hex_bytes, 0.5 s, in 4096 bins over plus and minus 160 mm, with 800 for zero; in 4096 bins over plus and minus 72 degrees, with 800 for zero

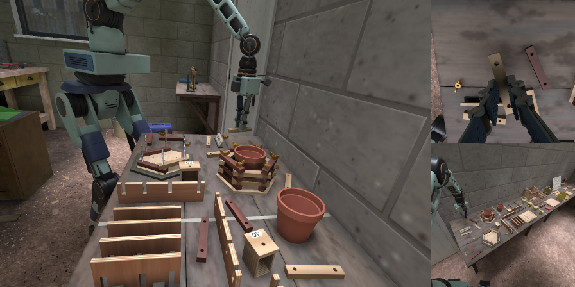R 116 239 783, 1 100 0, 42 0 -91, 16. Base. Camera 334, 3 38 92, 100 -8 0

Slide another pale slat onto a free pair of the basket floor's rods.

3708235A97FC7FA9C6EFA800800800
